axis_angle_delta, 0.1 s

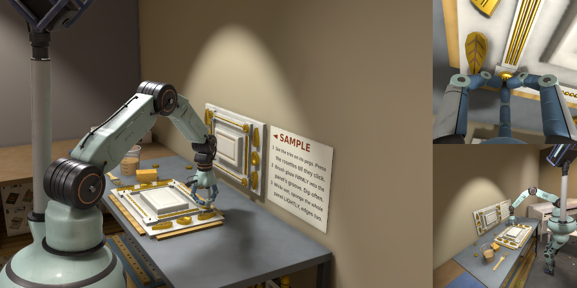R 528 285 41, 2 -2 -100, 26 97 -2, 8, tips 0 -13 131, 9 6 130, -10 6 131. Base. Camera -225 -1157 755, 46 84 -27, 88 -48 1

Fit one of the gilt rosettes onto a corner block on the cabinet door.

position: 0.0 0.0 -0.6; rotation: -0.37 0.92 0.11 0.2; gripper: 1.9; thumb: 0.0 -0.2 0.4; index: 0.7 0.4 0.5; middle: -0.5 0.2 0.4
base: 0.0 0.0 0.0
